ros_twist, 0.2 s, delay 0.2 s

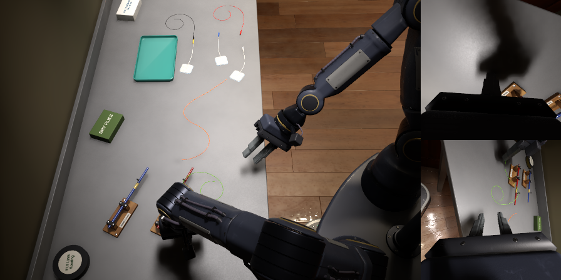R 416 41 76, 36 63 -69, 67 34 66, 30. L 443 317 23, 0 0 -100, 73 69 0, 0. Camera 165 536 1011, 34 -43 -84, -82 -57 -5

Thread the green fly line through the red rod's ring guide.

right_twist: {linear: {x: 0.000, y: 0.000, z: 0.000}, angular: {x: 0.00, y: 0.00, z: 0.00}}
right_gripper: {position: 0.030}
left_twist: {linear: {x: 0.000, y: 0.000, z: 0.000}, angular: {x: 0.00, y: 0.00, z: 0.00}}
left_gripper: {position: 0.030}
